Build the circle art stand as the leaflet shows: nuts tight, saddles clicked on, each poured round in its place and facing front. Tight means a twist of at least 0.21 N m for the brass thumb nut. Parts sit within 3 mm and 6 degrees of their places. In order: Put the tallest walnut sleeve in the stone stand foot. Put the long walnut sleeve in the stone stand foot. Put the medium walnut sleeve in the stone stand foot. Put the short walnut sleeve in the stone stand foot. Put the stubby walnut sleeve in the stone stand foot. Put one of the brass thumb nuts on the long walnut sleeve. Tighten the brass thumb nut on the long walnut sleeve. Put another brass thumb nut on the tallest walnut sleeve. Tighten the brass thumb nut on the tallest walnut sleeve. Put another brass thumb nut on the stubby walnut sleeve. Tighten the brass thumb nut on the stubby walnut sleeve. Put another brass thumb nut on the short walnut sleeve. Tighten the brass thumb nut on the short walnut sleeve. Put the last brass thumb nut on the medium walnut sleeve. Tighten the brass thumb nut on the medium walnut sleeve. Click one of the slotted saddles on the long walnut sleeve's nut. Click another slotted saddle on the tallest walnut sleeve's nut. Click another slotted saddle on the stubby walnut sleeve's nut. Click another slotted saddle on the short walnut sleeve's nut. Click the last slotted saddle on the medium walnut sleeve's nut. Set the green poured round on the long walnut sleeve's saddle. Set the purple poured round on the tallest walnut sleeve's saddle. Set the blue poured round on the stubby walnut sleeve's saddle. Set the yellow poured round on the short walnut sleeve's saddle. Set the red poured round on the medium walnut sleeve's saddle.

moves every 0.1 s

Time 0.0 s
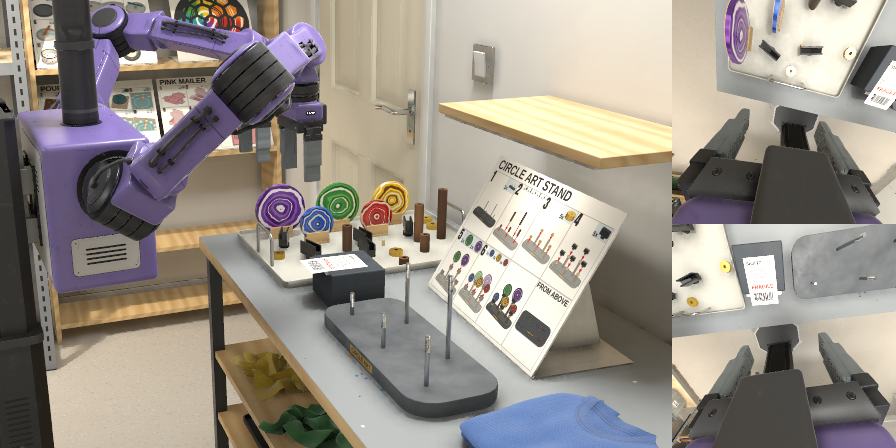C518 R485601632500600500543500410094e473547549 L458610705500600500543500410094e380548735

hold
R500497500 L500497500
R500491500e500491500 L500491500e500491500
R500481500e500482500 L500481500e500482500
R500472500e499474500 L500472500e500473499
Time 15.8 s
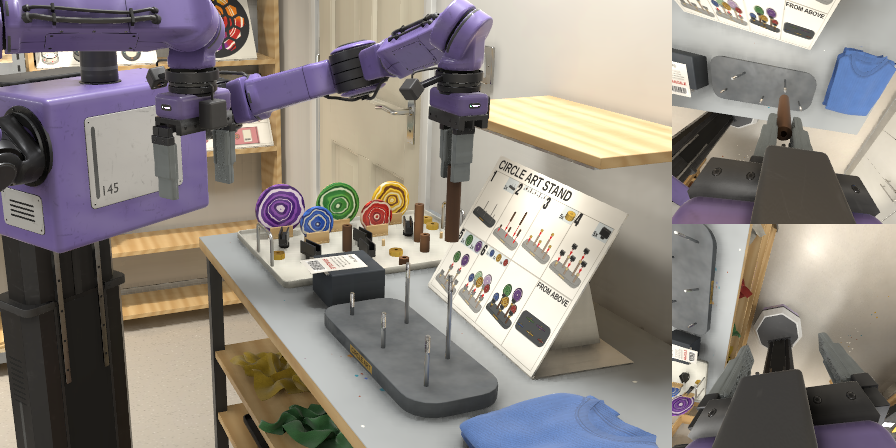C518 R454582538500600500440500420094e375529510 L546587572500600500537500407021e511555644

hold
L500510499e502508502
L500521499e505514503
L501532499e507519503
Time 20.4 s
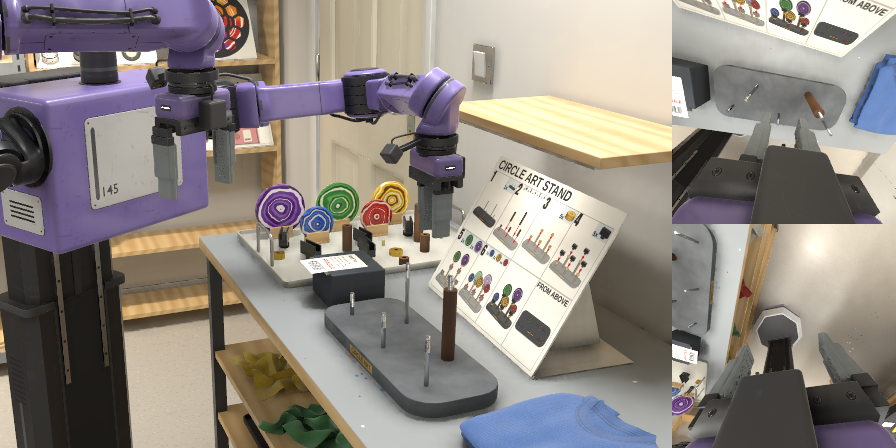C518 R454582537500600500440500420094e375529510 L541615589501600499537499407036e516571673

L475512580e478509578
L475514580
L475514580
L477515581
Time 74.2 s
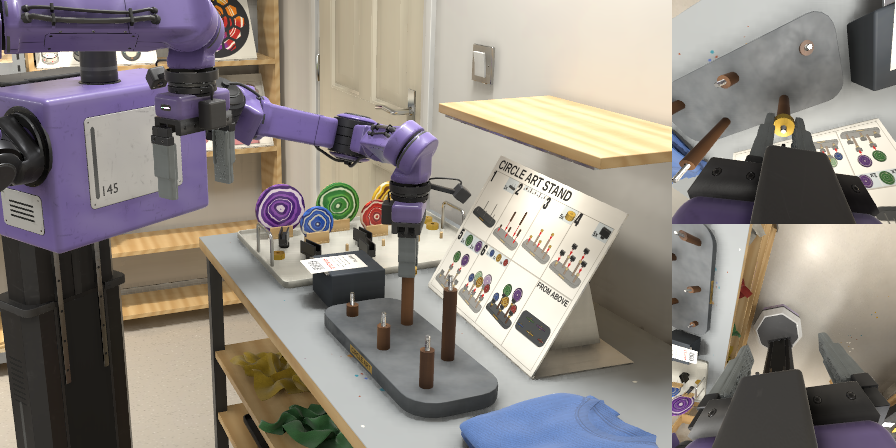C518 R454582538500600500440500420094e375529510 L532638606500600500529500596027e510595686

L500502500500573500500
L500502500500574500500
L500502500500574500500
L500502500500573500500
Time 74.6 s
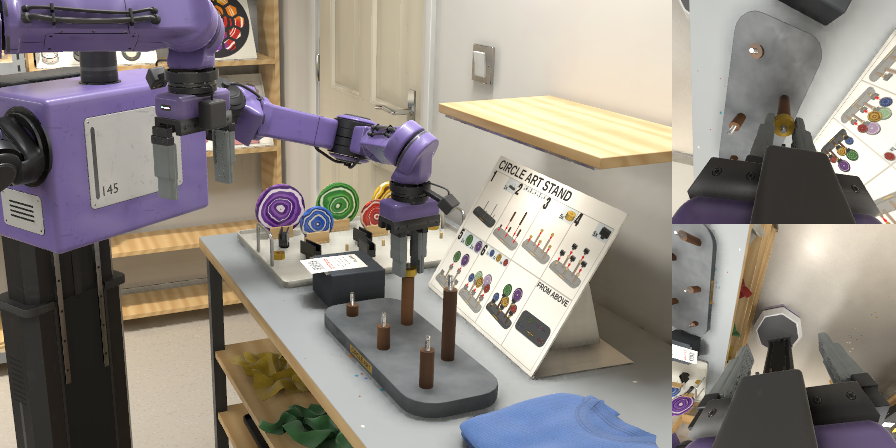C518 R454582537500600500440500420094e375529510 L532638606500600500591500542027e510596686

L500502500500569500500
L500502500500550500500
L500502500500528500500
hold
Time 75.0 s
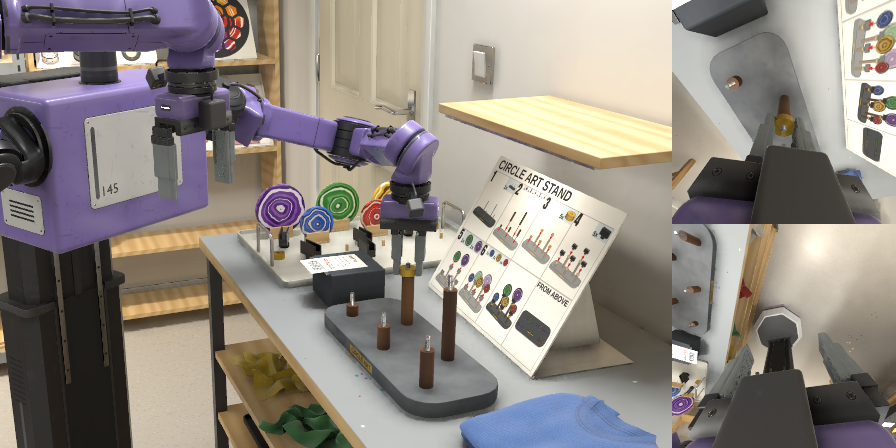C518 R454582537500600500440500420094e375529510 L532638606500600500598500481027e510598686

hold
hold
hold
L500502500500500500511
hold
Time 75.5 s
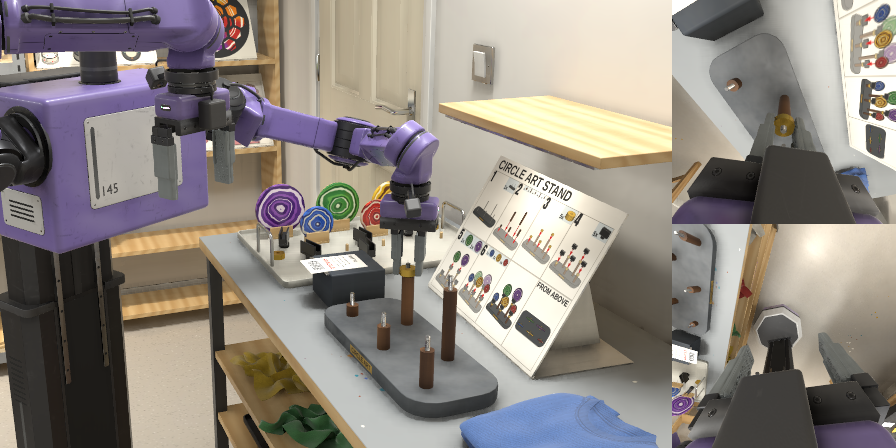C518 R454582537500600500440500420094e375529510 L532638606500600500598500478032e509598686

hold
hold
L500499500500488500500e500501499
L500499500500465500500
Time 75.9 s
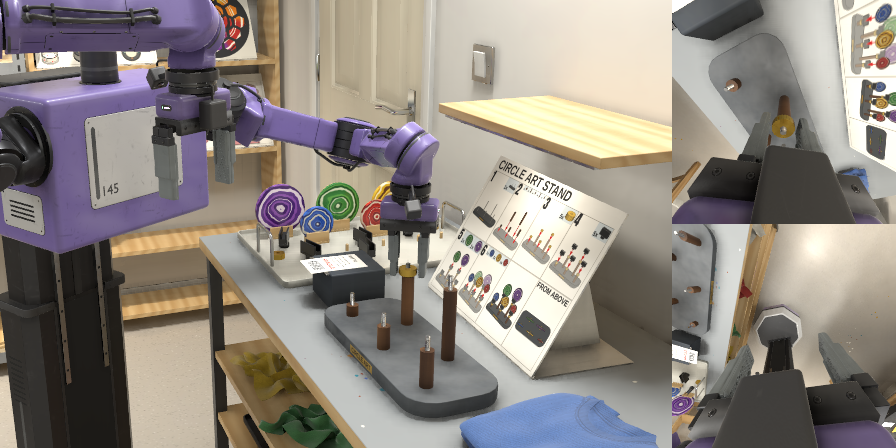C518 R454582537500600500440500420094e375529510 L532639606500600500598500480038e509598686

L500499500500444500500e501494502
L500499500500432500500
L500500500500429500500
L500500500500428500500e502490502
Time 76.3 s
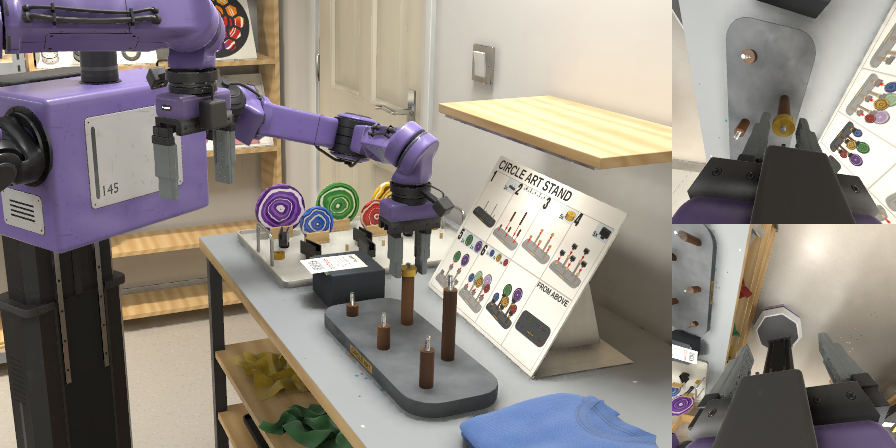C518 R454582537500600500440500420094e375529510 L532639606500600500588500547038e510595686

L500500500500427500500
L500500500500427500500e502491500
L500499500500427500500
L500499500500428500500e501493502
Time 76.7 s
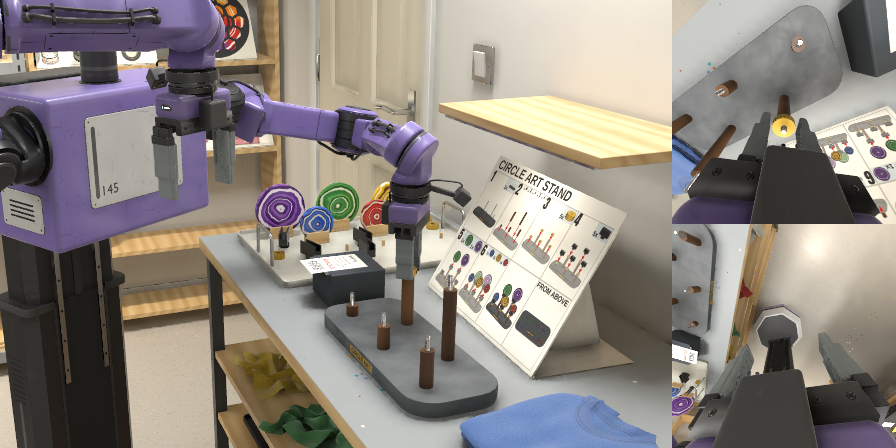C518 R454582537500600500440500420094e375529510 L532639606500600500534500594038e511591687

L500499500500428500500
L500500500500428501500
L500499500500427501500e501493501
L500500500500427500500
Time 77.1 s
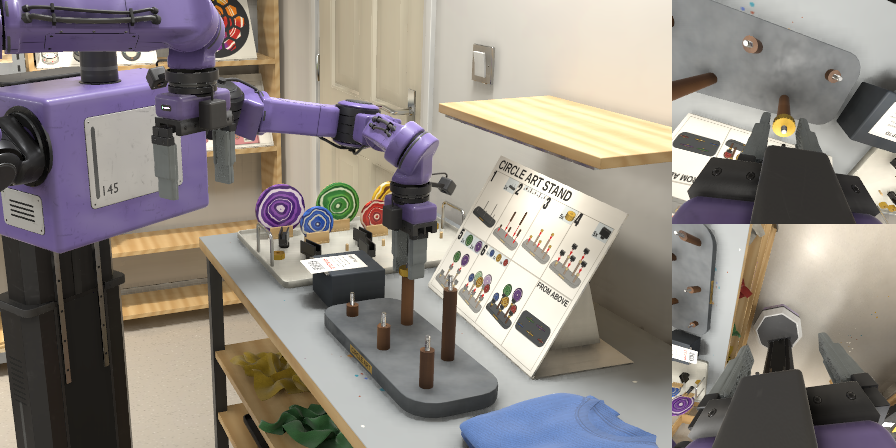C518 R454582537500600500440500420094e375529510 L533639606500600500444500583038e511588687

L499500500500427500500
L500500500500428500500e501492501
L500499501500428500500
L500499501500428501500e501494499
